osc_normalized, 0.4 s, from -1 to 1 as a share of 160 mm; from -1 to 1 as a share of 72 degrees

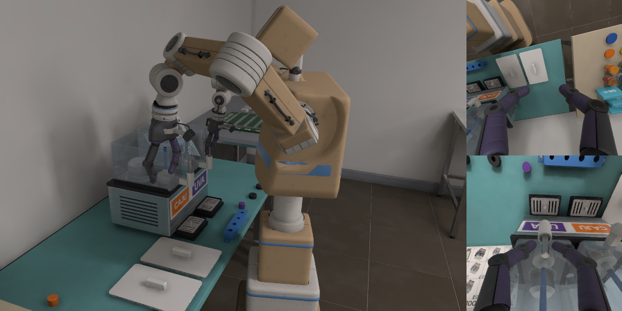R 325 -326 290, 21 -5 -98, 26 97 1, 25, tips 0 -21 146, 0 20 146. L 347 330 474, 8 -4 -100, 42 91 0, 48, tips 0 33 146, 0 -32 146. Base. Camera 106 1172 868, 7 -93 -37, -100 -9 3

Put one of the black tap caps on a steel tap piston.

[-0.023, -0.094, 0.322, 0.000, 0.000, 0.000, 0.21, 0.000, -0.073, 0.000, 0.000, 0.084, 0.006, 0.000, 0.004, -0.001, 0.000, 0.000, 0.000, 0.23, 0.000, 0.000, 0.000, 0.000, 0.000, 0.000, 0.000, 0.000, 0.000]
